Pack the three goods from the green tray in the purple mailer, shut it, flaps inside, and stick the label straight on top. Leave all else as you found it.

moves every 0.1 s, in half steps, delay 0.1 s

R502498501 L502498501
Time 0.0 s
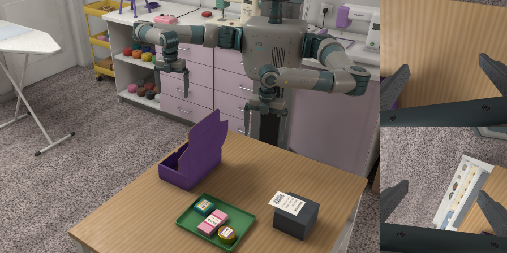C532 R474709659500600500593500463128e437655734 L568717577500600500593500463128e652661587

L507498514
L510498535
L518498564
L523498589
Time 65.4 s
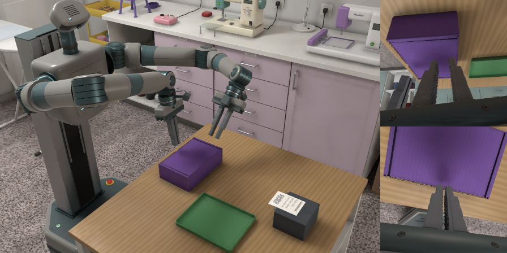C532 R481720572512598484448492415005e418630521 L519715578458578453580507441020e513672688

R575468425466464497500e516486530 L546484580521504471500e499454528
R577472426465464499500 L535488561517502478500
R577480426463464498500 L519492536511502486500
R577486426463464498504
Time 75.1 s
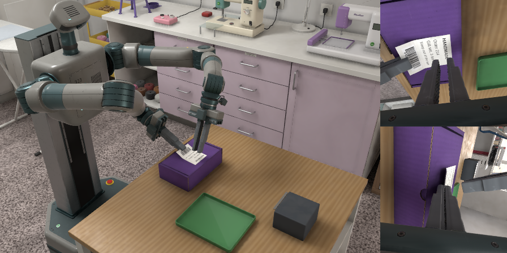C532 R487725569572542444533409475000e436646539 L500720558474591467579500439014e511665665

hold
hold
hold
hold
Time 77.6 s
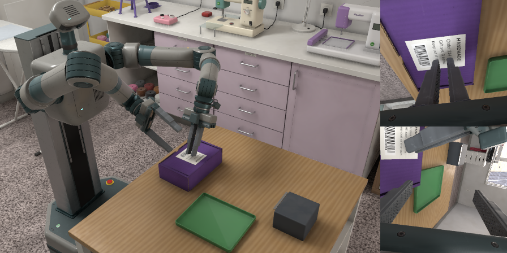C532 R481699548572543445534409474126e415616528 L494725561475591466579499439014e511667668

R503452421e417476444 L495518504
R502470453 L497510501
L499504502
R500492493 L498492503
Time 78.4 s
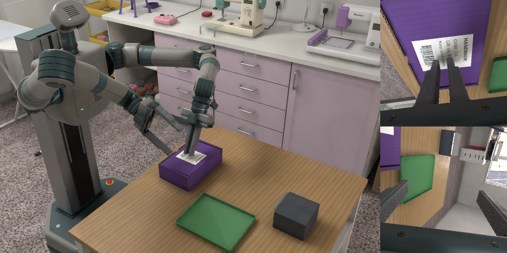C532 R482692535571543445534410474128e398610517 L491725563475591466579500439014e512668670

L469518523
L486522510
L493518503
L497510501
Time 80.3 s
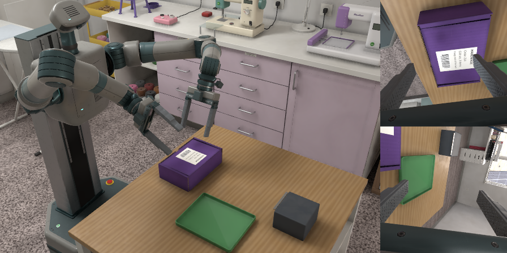C532 R482692535571543445534410474128e398610517 L499710583474591466579500439117e513661690

L547450567
L537464550
L521478530
L510488514
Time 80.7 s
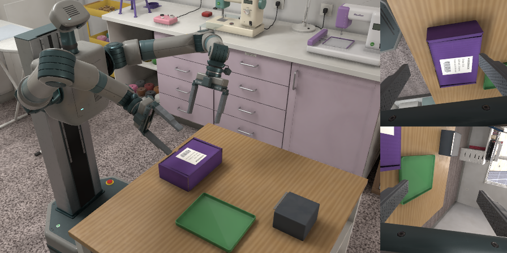C532 R482692536571543444534410474128e398610517 L508702594474590466579500439127e512658699

hold
hold
hold
hold
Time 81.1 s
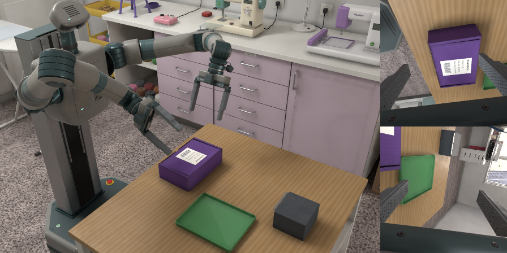C532 R482692535571543444534410474128e398610517 L510701596474591466579500439127e512657701

hold
hold
hold
hold
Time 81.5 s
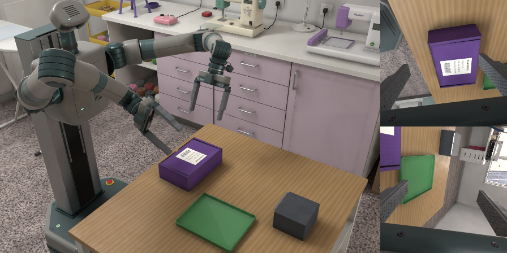C532 R482692535571543444534410474128e398610517 L510701596474591466579500439127e512657701

hold
hold
hold
hold
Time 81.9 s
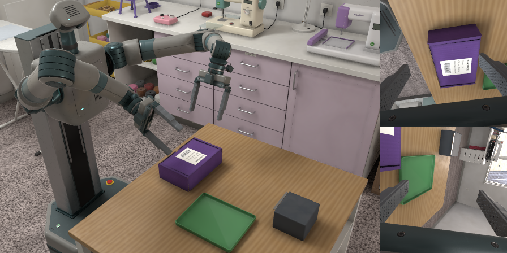C532 R482692535571543444534410474128e398610517 L510701596474591466579500439127e512657701

done
